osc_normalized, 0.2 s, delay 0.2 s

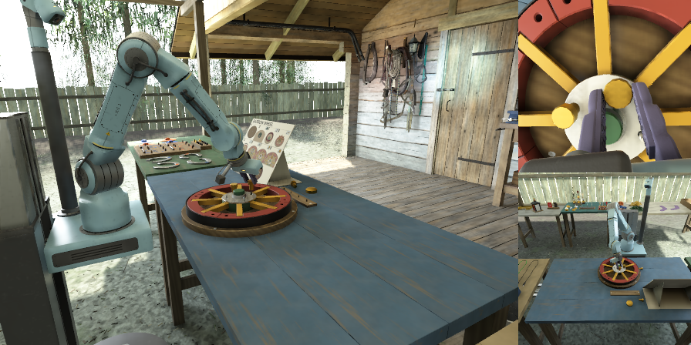R 517 -117 112, 45 27 -85, 50 -87 -2, 24. Base. Camera 99 -1087 413, 42 87 -25, 90 -44 -3

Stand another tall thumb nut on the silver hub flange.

[-0.001, 0.003, -0.029, 0.000, 0.000, 0.000, 0.99, 0.000, 0.000, 0.000]
